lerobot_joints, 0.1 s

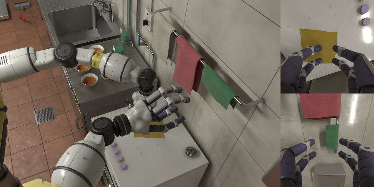R joints 129 41 -118 106 20 -46 100, 968 -228 1428, 98 19 -1, 1 0 100, 95, tips 29 -60 235, 29 60 235, -29 61 235, -29 -60 235. L joints 101 2 -113 41 -64 85 -156, 917 99 943, -3 -1 -100, -98 19 3, 40, tips 29 33 235, 29 -33 235, -29 -33 235, -29 33 235. Torso joints 616. Camera 607 -862 2262, 19 65 -74, 97 -24 4
{"right_j1.pos": 128.5, "right_j2.pos": 40.8, "right_j3.pos": -117.5, "right_j4.pos": 105.9, "right_j5.pos": 20.4, "right_j6.pos": -45.7, "right_j7.pos": 100.2, "right_grip.pos": 47, "right_thumb_x.pos": 29.2, "right_thumb_y.pos": -60.3, "right_thumb_z.pos": 234.5, "right_index_x.pos": 29.5, "right_index_y.pos": 60.3, "right_index_z.pos": 234.8, "right_middle_x.pos": -29.5, "right_middle_y.pos": 60.7, "right_middle_z.pos": 234.7, "right_ring_x.pos": -29.5, "right_ring_y.pos": -60.5, "right_ring_z.pos": 234.6, "left_j1.pos": 100.8, "left_j2.pos": 2.5, "left_j3.pos": -113.2, "left_j4.pos": 40.9, "left_j5.pos": -63.9, "left_j6.pos": 85.1, "left_j7.pos": -156.3, "left_grip.pos": 20, "left_thumb_x.pos": 29.5, "left_thumb_y.pos": 32.8, "left_thumb_z.pos": 235.0, "left_index_x.pos": 29.5, "left_index_y.pos": -32.8, "left_index_z.pos": 234.8, "left_middle_x.pos": -29.5, "left_middle_y.pos": -32.8, "left_middle_z.pos": 234.8, "left_ring_x.pos": -29.5, "left_ring_y.pos": 32.7, "left_ring_z.pos": 234.8, "t1.pos": 615.8}

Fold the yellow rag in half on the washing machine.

{"right_j1.pos": 128.6, "right_j2.pos": 40.9, "right_j3.pos": -117.5, "right_j4.pos": 106.0, "right_j5.pos": 20.2, "right_j6.pos": -45.7, "right_j7.pos": 100.2, "right_grip.pos": 47, "right_thumb_x.pos": 29.2, "right_thumb_y.pos": -60.9, "right_thumb_z.pos": 234.5, "right_index_x.pos": 29.5, "right_index_y.pos": 61.1, "right_index_z.pos": 234.5, "right_middle_x.pos": -29.5, "right_middle_y.pos": 60.8, "right_middle_z.pos": 234.7, "right_ring_x.pos": -29.5, "right_ring_y.pos": -60.8, "right_ring_z.pos": 234.2, "left_j1.pos": 99.5, "left_j2.pos": 0.8, "left_j3.pos": -113.4, "left_j4.pos": 38.7, "left_j5.pos": -65.7, "left_j6.pos": 83.1, "left_j7.pos": -160.0, "left_grip.pos": 20, "left_thumb_x.pos": 29.5, "left_thumb_y.pos": 32.8, "left_thumb_z.pos": 235.0, "left_index_x.pos": 29.5, "left_index_y.pos": -33.0, "left_index_z.pos": 234.9, "left_middle_x.pos": -29.5, "left_middle_y.pos": -33.1, "left_middle_z.pos": 234.9, "left_ring_x.pos": -29.5, "left_ring_y.pos": 33.1, "left_ring_z.pos": 234.9, "t1.pos": 615.8}
